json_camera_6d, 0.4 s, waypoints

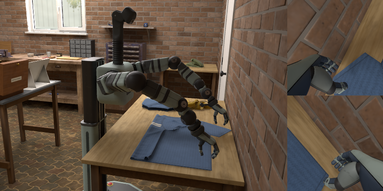R 296 272 1213, -2 97 26, 98 7 -20, 35, tips 12 15 104, 18 63 105, 3 64 105, -10 64 102. L 478 170 1630, 4 97 22, -84 -9 54, 39, tips 13 -14 105, 18 -66 105, 3 -65 105, -11 -66 102. Base. Camera 1438, 2 -97 -26
{"right": {"position": [0.296, 0.272, 1.213], "rotation": [0.211, -0.251, 0.945, 0.977, 0.069, -0.200], "gripper": 0.035, "thumb": [0.012, 0.015, 0.104], "index": [0.018, 0.063, 0.105], "middle": [0.003, 0.064, 0.105], "ring": [-0.010, 0.064, 0.102]}, "left": {"position": [0.478, 0.170, 1.630], "rotation": [-0.541, 0.210, -0.814, -0.840, -0.089, 0.535], "gripper": 0.039, "thumb": [0.013, -0.014, 0.105], "index": [0.018, -0.066, 0.105], "middle": [0.003, -0.065, 0.105], "ring": [-0.011, -0.066, 0.102]}, "base": [0.000, 0.000, 0.000]}

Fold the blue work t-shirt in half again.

{"right": {"position": [0.295, 0.272, 1.213], "rotation": [0.211, -0.251, 0.945, 0.977, 0.069, -0.200], "gripper": 0.036, "thumb": [0.012, 0.015, 0.104], "index": [0.018, 0.063, 0.105], "middle": [0.003, 0.064, 0.105], "ring": [-0.010, 0.063, 0.102]}, "left": {"position": [0.477, 0.169, 1.630], "rotation": [-0.541, 0.210, -0.814, -0.840, -0.089, 0.536], "gripper": 0.040, "thumb": [0.013, -0.013, 0.105], "index": [0.018, -0.066, 0.105], "middle": [0.004, -0.066, 0.105], "ring": [-0.011, -0.067, 0.102]}, "base": [0.004, 0.000, 0.000]}
